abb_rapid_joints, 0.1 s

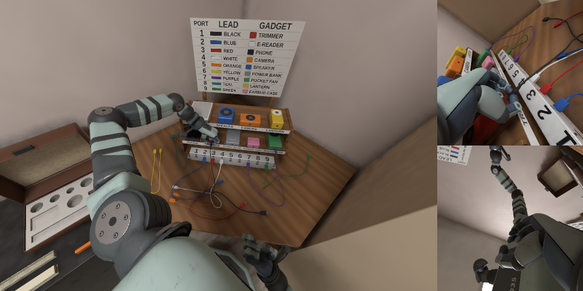R joints -5 29 129 110 23 -65 29, 230 7 1012, 12 1 99, -20 98 1, 14, tips 15 21 91, 14 58 92, 6 36 62, -9 34 55. L joints 108 77 61 88 49 -34 -128, 459 387 911, 1 -6 -100, -52 85 -6, 0, tips 16 -31 90, 16 -46 91, 5 -37 53, -9 -36 47. Torso joints 738. Base. Head 40 49. Camera 111 51 1468, 50 42 -76, 64 -77 0
T_ROB_R: MoveAbsJ [-5.3,28.5,129.2,110.4,22.6,-64.8,28.8], vmax, fine, tool0;
T_ROB_R: g_MoveTo 13.6;
T_ROB_R: Set_thumb [14.9,20.9,91.0];
T_ROB_R: Set_index [14.3,57.9,91.7];
T_ROB_R: Set_middle [5.6,36.4,62.2];
T_ROB_R: Set_ring [-8.7,34.0,54.9];
T_ROB_L: MoveAbsJ [107.9,77.2,61.1,87.9,48.6,-33.5,-127.7], vmax, fine, tool0;
T_ROB_L: g_MoveTo 0.0;
T_ROB_L: Set_thumb [15.9,-30.7,89.8];
T_ROB_L: Set_index [15.8,-46.5,91.4];
T_ROB_L: Set_middle [5.1,-37.4,52.6];
T_ROB_L: Set_ring [-8.6,-36.0,46.9];
Set_torso [738.5];
Set_base [0.0,0.0,0.0];
Set_head [40.1,49.4];

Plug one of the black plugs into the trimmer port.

T_ROB_R: MoveAbsJ [-5.3,28.4,129.2,110.2,22.6,-64.8,28.9], vmax, fine, tool0;
T_ROB_R: g_MoveTo 14.0;
T_ROB_R: Set_thumb [15.4,20.2,91.0];
T_ROB_R: Set_index [14.1,57.3,91.7];
T_ROB_R: Set_middle [5.6,36.9,61.8];
T_ROB_R: Set_ring [-8.7,34.0,54.4];
T_ROB_L: MoveAbsJ [107.9,76.6,60.8,86.9,48.4,-34.0,-128.9], vmax, fine, tool0;
T_ROB_L: Set_thumb [18.4,-53.1,72.9];
T_ROB_L: Set_index [20.5,-25.4,73.5];
T_ROB_L: Set_middle [5.1,-37.5,52.5];
T_ROB_L: Set_ring [-8.6,-36.0,47.1];
Set_base [0.1,0.0,0.0];
Set_head [40.0,49.4];
